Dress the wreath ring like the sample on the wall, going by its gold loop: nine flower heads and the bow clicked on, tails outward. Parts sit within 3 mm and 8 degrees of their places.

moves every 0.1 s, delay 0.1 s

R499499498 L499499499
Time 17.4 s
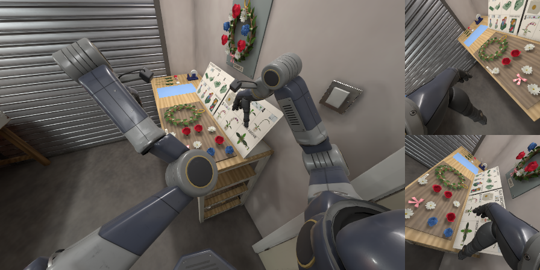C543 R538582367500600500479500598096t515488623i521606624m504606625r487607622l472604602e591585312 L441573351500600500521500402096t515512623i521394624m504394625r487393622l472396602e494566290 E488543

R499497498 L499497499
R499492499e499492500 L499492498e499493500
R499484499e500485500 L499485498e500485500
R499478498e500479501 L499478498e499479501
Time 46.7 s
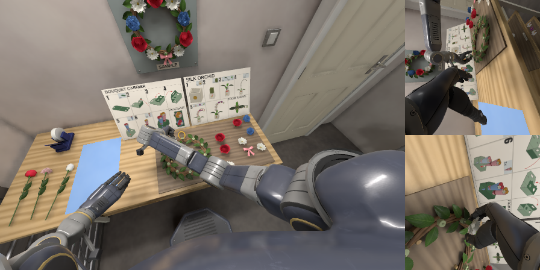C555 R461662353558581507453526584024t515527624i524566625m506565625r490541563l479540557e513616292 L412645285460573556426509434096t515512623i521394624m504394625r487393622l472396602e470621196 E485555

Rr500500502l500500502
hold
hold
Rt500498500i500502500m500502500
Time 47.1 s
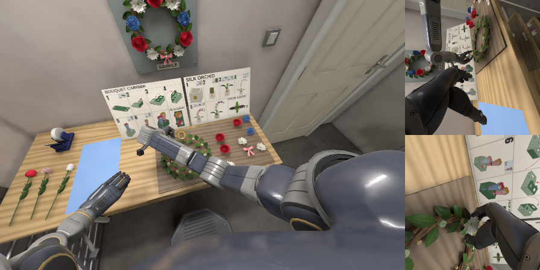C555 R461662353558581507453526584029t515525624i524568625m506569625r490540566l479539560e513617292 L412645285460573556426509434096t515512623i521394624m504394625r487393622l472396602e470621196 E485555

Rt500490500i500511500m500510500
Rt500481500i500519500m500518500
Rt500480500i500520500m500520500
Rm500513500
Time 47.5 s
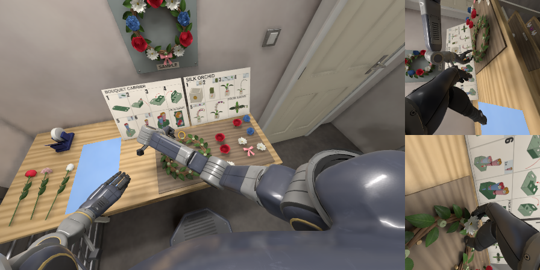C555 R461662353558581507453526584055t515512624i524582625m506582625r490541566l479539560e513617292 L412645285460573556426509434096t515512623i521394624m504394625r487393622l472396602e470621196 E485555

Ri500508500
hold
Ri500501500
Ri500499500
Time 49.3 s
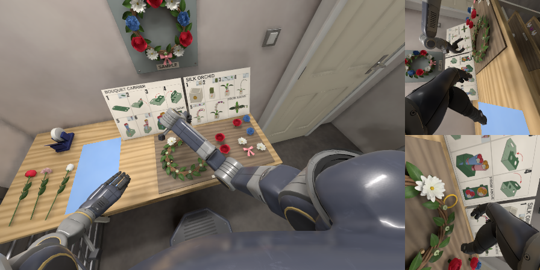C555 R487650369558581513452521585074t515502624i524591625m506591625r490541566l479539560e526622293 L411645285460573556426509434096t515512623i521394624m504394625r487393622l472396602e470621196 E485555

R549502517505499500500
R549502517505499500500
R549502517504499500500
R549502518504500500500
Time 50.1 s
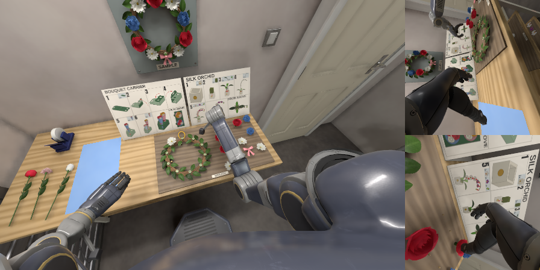C555 R530652386558578525450510586074t515502624i524591625m506591625r490541566l479539560e543630284 L411645285460573556426509434096t515512623i521394624m504394625r487393622l472396602e469621196 E485555

R549502517504500500500
R548502517504500500500
R548502518504499500500
R547503517504499500500
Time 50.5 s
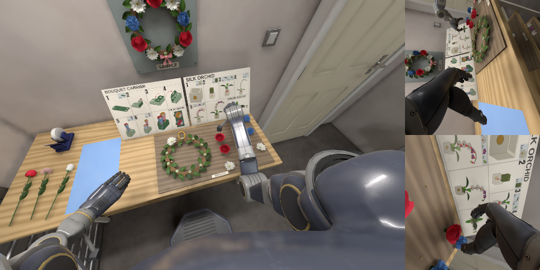C555 R551653394558576530450504586074t515502624i524591625m506591625r490541566l479539560e548630284 L411645285460573556426509434096t515512623i521394624m504394625r487393622l472396602e469621196 E485555

R543504515504500500500
R536505512503500500500
R527506509
R518507506501500500500
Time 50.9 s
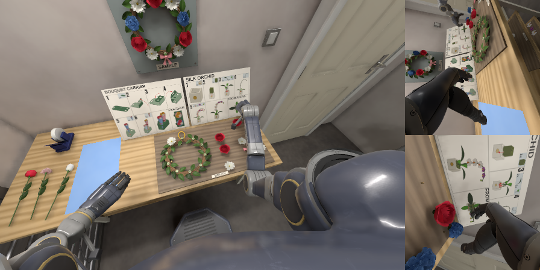C555 R569655401557575533449501586074t515502624i524591625m506591625r490541566l479539560e551629287 L411645285460573556426509434096t515512623i521394624m504394625r487393622l472396602e469621196 E485555

R508504502
hold
hold
R499499499
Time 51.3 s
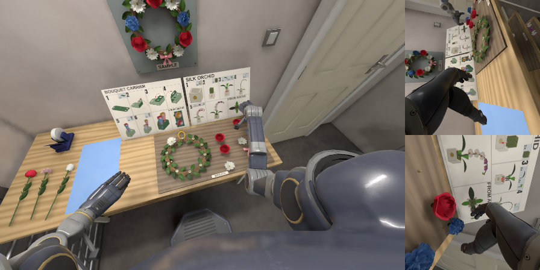C555 R572657402557575534449500586074t515502624i524591625m506591625r490541566l479539560e553628288 L411645285460573556426509434096t515512623i521394624m504394625r487393622l472396602e469621196 E485555

R500500500500500501500t500505500i500495500m500496500
R501507501497500505500t501506501i500496501m500497500
R501515501494500510500t501520499i500490500m500491499r500500498l500500498
R501518501494500510500t500504500i500498500m500498500r499500500l500499500
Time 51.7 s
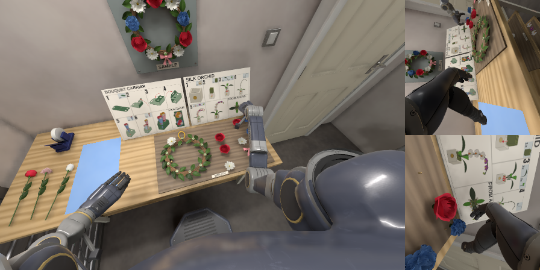C555 R572661403552580530449500586061t515510625i524586626m506587625r490541565l479539559e554627290 L411645285460573556426509434096t515512623i521394624m504394625r487393622l472396602e469621196 E485555

R502518500496500508500t501517498i499490499m500491499r500500498l500500498
R501516499t499491500i500503500m500502500r500500501l500500501
R500512499
R499506499500500500500
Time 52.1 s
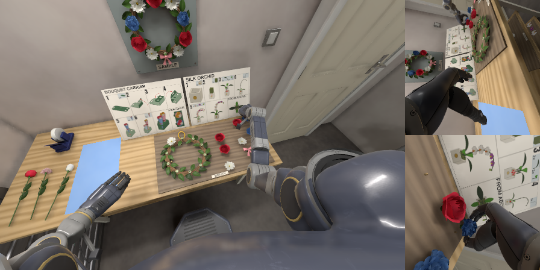C555 R572667403546585527449500586052t515515624i523582625m506583625r490540565l478539559e554626292 L411645285460573556426509434096t515512623i521394624m504394625r487393622l472396602e469621196 E485555

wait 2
R500499499
Rt501505500i500496500m500496500
Rt501513500i500488500m500488500
hold
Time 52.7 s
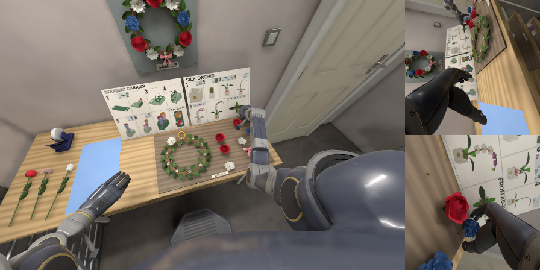C555 R572668403546585527449500586062t514508624i524585626m506585625r490540566l478539560e554626292 L411645285460573556426509434096t515512623i521394624m504394625r487393622l472396602e469621196 E485555

Rt500502500i500497500m500496500
Rt500504500i500499500m500499500r500500499l501500499
Rt500505500i500498500r500500497l501500497
Rt500506499m500498499
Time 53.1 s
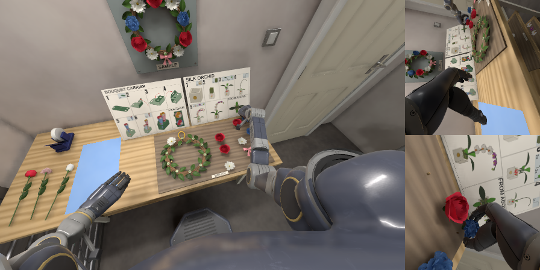C555 R572668403546585527449500586045t515517624i524577626m506576625r490540565l478539559e555626292 L411645285460573556426509434096t515512623i521394624m504394625r487393622l472396602e469621196 E485555

Rt500505499i500496499m500497499r500500497
Ri500495499m500497500r500500497l500500498
Rl500500498
Rt501505499r500501498l500501498
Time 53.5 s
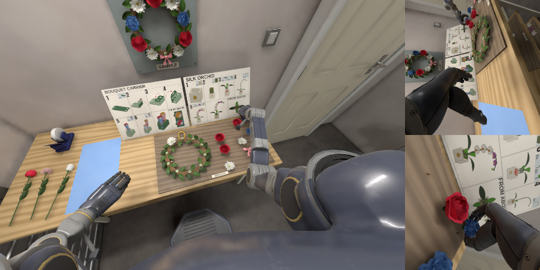C555 R572668403546585527449500586040t515520624i524575625m506574625r490540561l479539556e555626292 L411645285460573556426509434096t515512623i521394624m504394625r487393622l472396602e469621196 E485555

hold
Rr500501499l500501499
hold
R499499499
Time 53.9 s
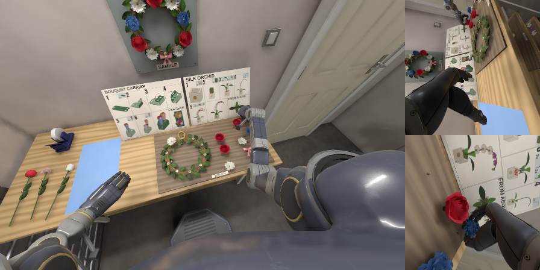C555 R572668403546585527449500586039t515520624i524575625m506574625r490541560l478541554e555626292 L411645285460573556426509434096t515512623i521394624m504394625r487393622l472396602e469621196 E485555

hold
hold
hold
R500489498
R498477497
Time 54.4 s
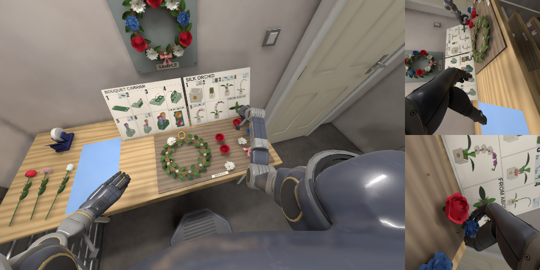C555 R572668403546585527449500586039t515520624i524575625m506574625r490541560l478541554e554626292 L411645285460573556426509434096t515512623i521394624m504394625r487393622l472396602e469621196 E485555

R489470491500501500500
R477468484500502500500
R466474477500503500500
R460484471500504500500
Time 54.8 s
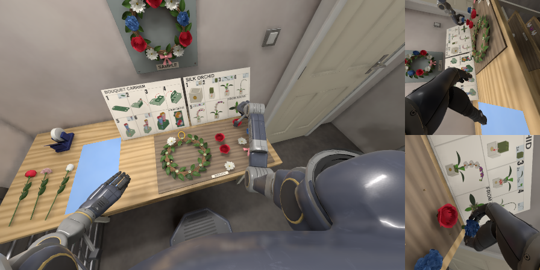C555 R563654397546585526451499587039t515521624i524575625m506574625r490541559l478541554e551629287 L411645285460573556426509434096t515512623i521394624m504394625r487393622l472396602e469621196 E485555

R457492469499505500500i499496500m500498500
R455496469499505500500
R455498469500505500500
R456499468500505500500
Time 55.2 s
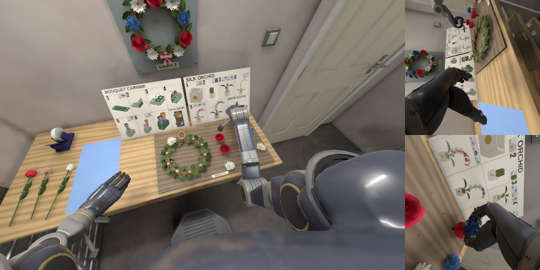C555 R546652385548585523457500590038t515521624i524574626m506573625r490541559l478541554e548631280 L411645285460573556426509434096t515512623i521394624m504394625r487393622l472396602e469621196 E485555

R456500468500505500500
R456500469500505500500
R456499469500505500500t500505500m500498499
R456500469499505500500
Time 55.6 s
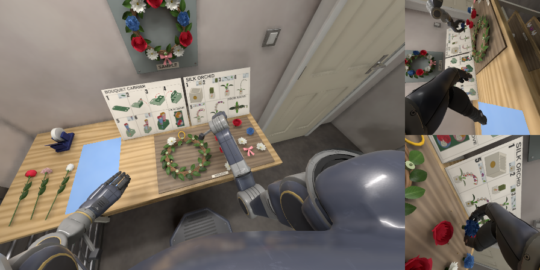C555 R524652369550585519465499594038t515520624i523574626m506573625r490541559l478541554e546633272 L411645285460573556426509434096t515512623i521394624m504394625r487393622l472396602e469621196 E485555

R456501469499505500500
R457501470500505500500
R462502473500504501500
R468504477
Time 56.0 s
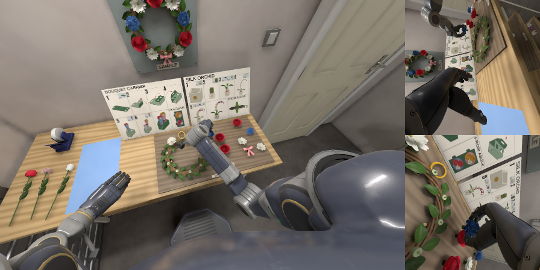C555 R508653358551585516471500596038t515521624i523574626m506573625r490541559l478541554e543633273 L411645285460573556426509434096t515512623i521394624m504394625r487393622l472396602e469621196 E485555

R478506484500501500500
R487508490500501500500
R495505495
R499501498
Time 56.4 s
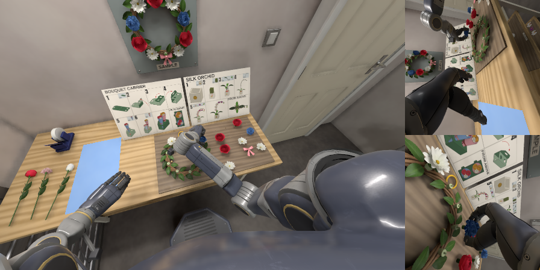C555 R499656351551585515473499596038t515521624i523574626m506573625r490541559l478541554e541632274 L411645285460573556426509434096t515512623i521394624m504394625r487393622l472396602e470622196 E485555

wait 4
R501500499
hold
hold
hold
R502503499
R502506498
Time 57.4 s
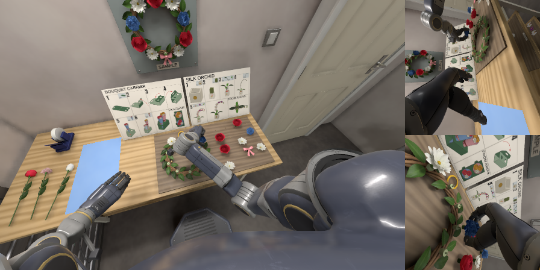C555 R499656351551585515473499596038t515521624i523574626m506573625r490541559l478541554e541632274 L411645285460573556426509434096t515512623i521394624m504394625r487393622l472396602e470621196 E485555

R502505498
R501503499
R501503499
R501504499
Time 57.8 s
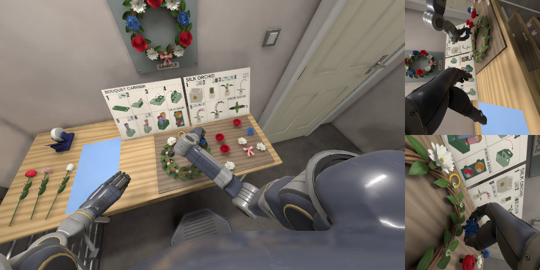C555 R499658351551585515473499596038t515521624i523574626m506573625r490541559l478541554e542633273 L411645285460573556426509434096t515512623i521394624m504394625r487393622l472396602e469621196 E485555

R500504499
R500504499
R501504499499500500500
hold
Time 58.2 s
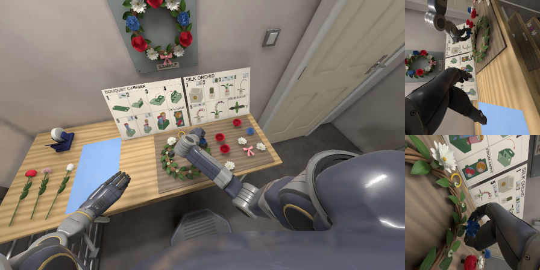C555 R499660351551585515473500596038t515521624i523574626m506573625r490541559l478541554e542633273 L411645285460573556426509434096t515512623i521394624m504394625r487393622l472396602e469622196 E485555

hold
hold
Rt500503500i500498500m500499500
Rt500501500i500499500m500499500
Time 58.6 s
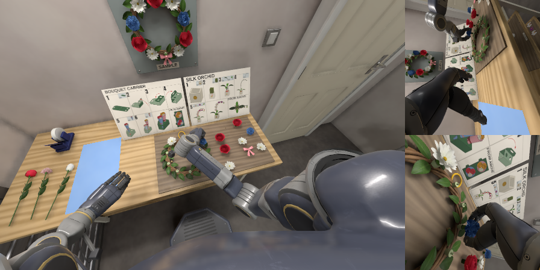C555 R499660351551585514473500596040t515519625i524575626m506573625r490541559l478541554e542633273 L411645285460573556426509434096t515512623i521394624m504394625r487393622l472396602e470622196 E485555

Rt500499500i500501500m500501500
Rt500498500i500502500m500503500
Rt500497500i500504500m500504500
Rt500492500i499508500m500508500r500500502l500500501
Rt500489500i500511500m500511500l500499503
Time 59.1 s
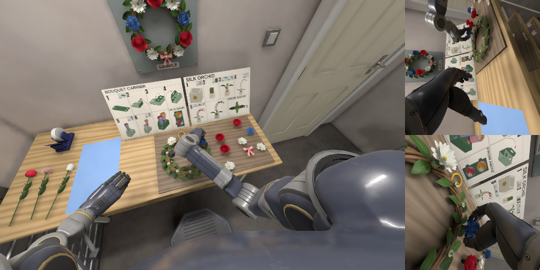C555 R499660351551585514473500596046t515516625i524578626m506577625r490541560l478541554e542633273 L411645285460573556426509434096t515512623i521394624m504394625r487393622l472396602e470622196 E485555

Rl500499504
Ri500504499r500500502l500499504
Rl501499502
Rr499500502l501500501
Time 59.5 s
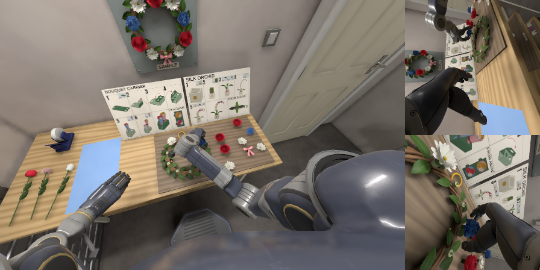C555 R499660351551585514473500596066t515506625i524588625m506587625r490541563l479539559e542633273 L411645285460573556426509434096t515512623i521394624m504394625r487393622l472396602e470621196 E485555

Rr499500502l501500501
Rl500500501
Rr500500502
hold
R500493499t500497499i500503500m500504500r500499501
R500481499r500499501
R507474499t500497500
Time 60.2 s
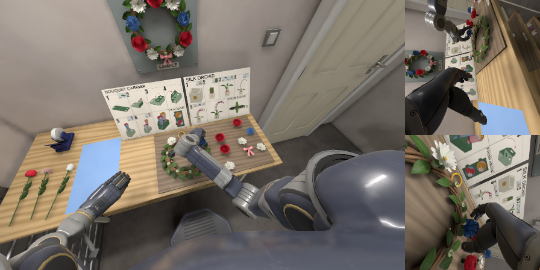C555 R499659351551585514473500596068t515505625i524588625m506588625r490541565l478539560e542633273 L411645285460573556426509434096t515512623i521394624m504394625r487393622l472396602e470621196 E485555

R520474499500502499500
R534481499500504499500
R545491499501505499500
R550499498501507498500
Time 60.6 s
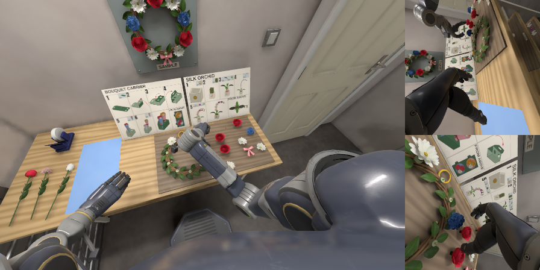C555 R507649351552585513476500597073t515502624i524590625m506591625r490540566l478539560e543633272 L412645285460573556426509434096t515512623i521394624m504394625r487393622l472396602e470621196 E485555

R551502498500508498500
R551503498500508498500
R551504499500509497500
R551504498500509497500
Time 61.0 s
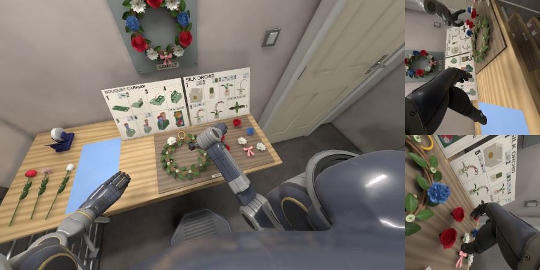C555 R532649350555583506488500599073t515502624i524590625m506591625r490540566l479539560e549634261 L411645285460573556426509434096t515512623i521394624m504394625r487393622l472396602e469622196 E485555

R550504498501509498500
R550504498501509498500
R551504499500508498500
R550504499500508498500
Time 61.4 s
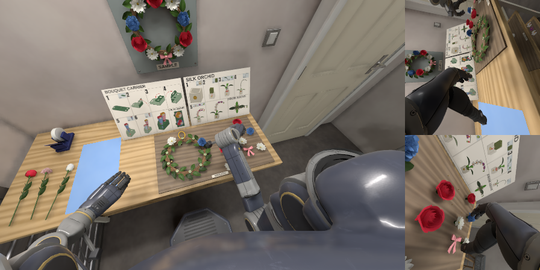C555 R555651350558581499502500600073t515502624i524590625m506591625r490540566l479539560e550634255 L411645285460573556426509434096t515512623i521394624m504394625r487393622l472396602e469622196 E485555

R550505498500508497500
R546506498500507498500
R540506498500505498500
R532507499500504498500
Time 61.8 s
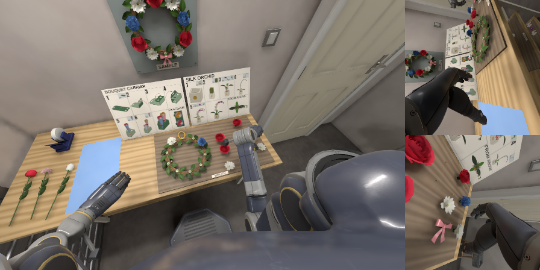C555 R573653350560580493512500599073t515502624i524590625m506591625r490540566l479539560e549634254 L411645285460573556426509434096t515512623i521394624m504394625r487393622l472396602e469622196 E485555

R523508499
R513506499501501500500
hold
R501500499
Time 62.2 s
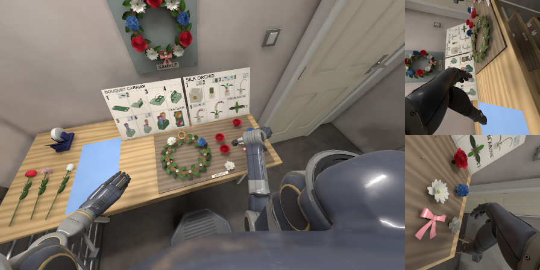C555 R584657349561579490516500599073t515502624i524590625m506591625r490540566l479539560e548634253 L411645285460573556426509434096t515512623i521394624m504394625r487393622l472396602e469622196 E485555

hold
hold
R500509499501500507500
R501519499502500513500
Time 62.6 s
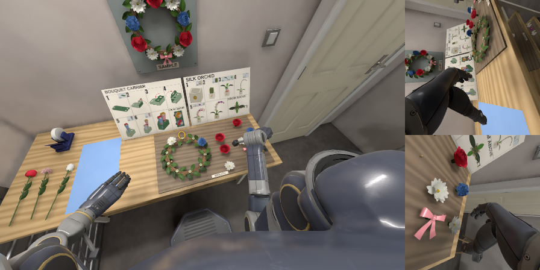C555 R584657349559580491516499599073t515502625i524590625m506591625r490540566l479539560e548634253 L411645285460573556426509434096t515512623i521394624m504394625r487393622l472396602e469622196 E485555

R503524499502500513500
R502524498502500511500
R501520498502500507500
R500515499
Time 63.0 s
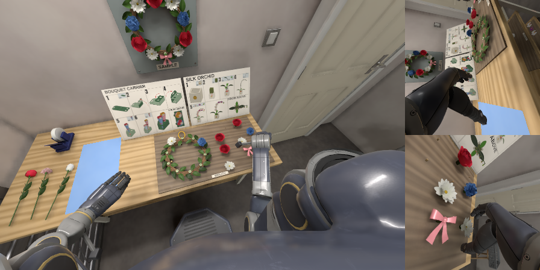C555 R584668349544590493516500599073t515502625i524590625m506591625r490540566l479539560e547634252 L411645285460573556426509434096t515512623i521394624m504394625r487393622l472396602e469622196 E485555

R500508500
hold
R500499499500500500500
hold
Rt500504500i500494500m500496500
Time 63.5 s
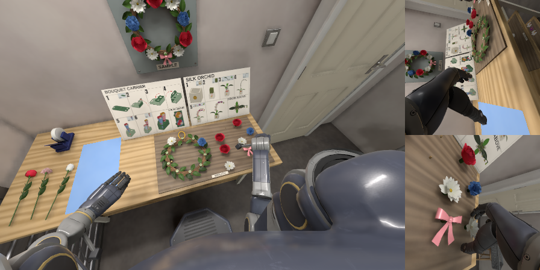C555 R584671349543590493516500599073t515502624i524590625m506591625r490540566l479539560e547634251 L411645285460573556426509434096t515512623i521394624m504394625r487393622l472396602e469622196 E485555

Rt500512500i500487500m500488500
Ri500487500m500488500
Rt500511500i500488500m500488500
Rt500510500i500488500m500488500
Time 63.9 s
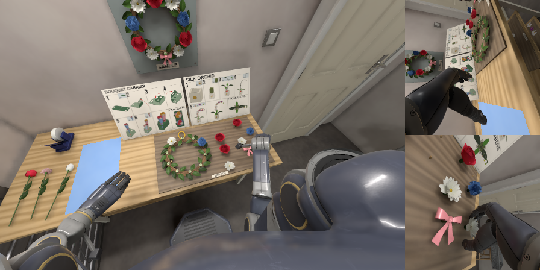C555 R584671349543590493516500599051t515513625i524578625m506580625r490540566l479539560e547634251 L411645285460573556426509434096t515512623i521394624m504394625r487393622l472396602e469622196 E485555

Rt500510500i500494500m500489500
Rt500509500i500496500m500495500
Rt500500499
Rt500502499i500496500m500498499r500500498l500500498
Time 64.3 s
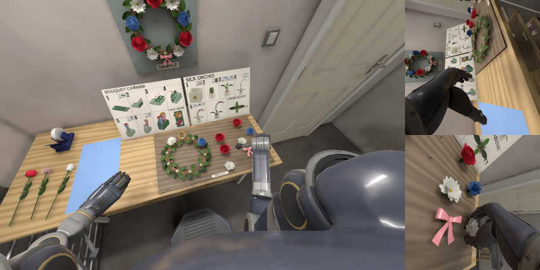C555 R584671349543590493516500599031t515524624i524569625m506569625r490540566l479539560e547634251 L411645285460573556426509434096t515512623i521394624m504394625r487393622l472396602e469622196 E485555

Rt500501500i500501500m500499500r501500500l501500500
Rt500505500i500499500m500498500r500500499l501500499
Rr500501498l500501498
Rm500498500r500500497l500500498
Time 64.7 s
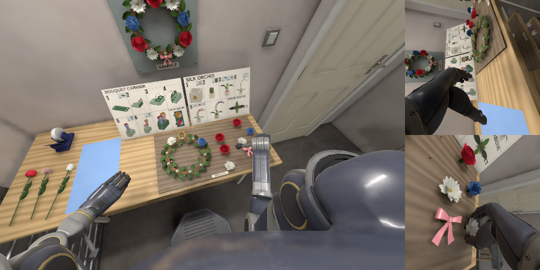C555 R584671349543590493516500599028t515525624i524569625m506568625r490540565l479539559e547634251 L411645285460573556426509434096t515512623i521394624m504394625r487393622l472396602e469622196 E485555

Rt500504499i500497499m500498499r500500497l500500498
Rm500498499r500501498l500501498
Rr500501498
hold
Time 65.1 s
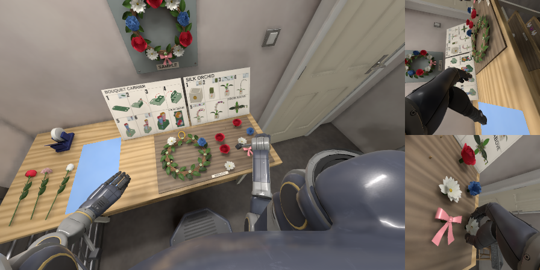C555 R584671349543590493516500599025t515526624i524567625m506566625r490541561l478540556e547634251 L411645285460573556426509434096t515512623i521394624m504394625r487393622l472396602e469622196 E485555

R499498500
R498490500
R494481500
R479479502500499500500
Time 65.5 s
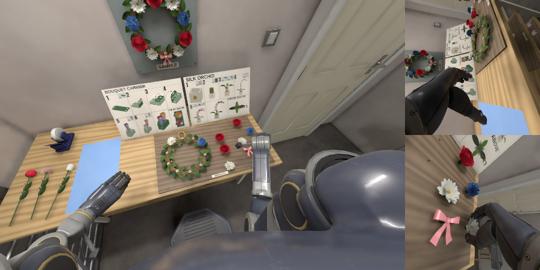C555 R584668349543590493516500599025t515527624i524567625m506566624r490541561l478540555e547634251 L411645285460573556426509434096t515512623i521394624m504394625r487393622l472396602e469622196 E485555

R462481504500498500500
R453484505500497500500
R449487506500497500500
R448488506500496500500
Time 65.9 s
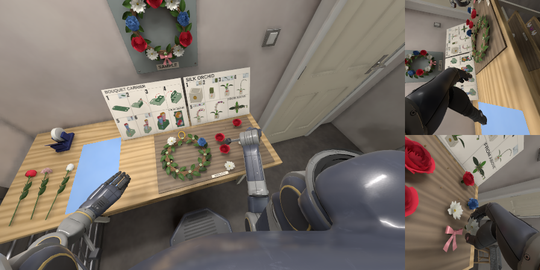C555 R567660351543590495513499599025t515527624i524567625m506566624r490541561l478540555e548634253 L411645285460573556426509434096t515512623i521394624m504394625r487393622l472396602e469622196 E485555

R448489506499496500500
R448490506499496500500
R448490506500496500500
R448489506500495501500
